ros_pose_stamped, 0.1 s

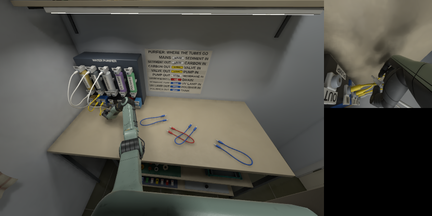R 528 -700 70, 87 -49 -8, 25 56 -79, 16, tips 22 31 129, 23 81 130, 7 52 89, -13 48 79. Base. Head -86 43. Camera 36 -83 690, 5 -73 -68, -100 -7 0
pose: {position: {x: 0.5278, y: -0.7001, z: 0.0701}, orientation: {x: -0.143, y: 0.719, z: -0.445, w: 0.514}}
gripper: {position: 0.0161}
thumb: {thumb_x: 0.0225, thumb_y: 0.0314, thumb_z: 0.1289}
index: {index_x: 0.0230, index_y: 0.0812, index_z: 0.1305}
middle: {middle_x: 0.0074, middle_y: 0.0520, middle_z: 0.0894}
ring: {ring_x: -0.0134, ring_y: 0.0484, ring_z: 0.0793}
base: {forward: 0.0000, left: 0.0000, turn_left: 0.000}
head: {pan: -1.500, tilt: 0.749}

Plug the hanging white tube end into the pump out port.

pose: {position: {x: 0.5310, y: -0.7007, z: 0.0702}, orientation: {x: -0.140, y: 0.720, z: -0.445, w: 0.514}}
thumb: {thumb_x: 0.0225, thumb_y: 0.0315, thumb_z: 0.1289}
index: {index_x: 0.0224, index_y: 0.0812, index_z: 0.1304}
middle: {middle_x: 0.0074, middle_y: 0.0521, middle_z: 0.0888}
ring: {ring_x: -0.0134, ring_y: 0.0485, ring_z: 0.0790}
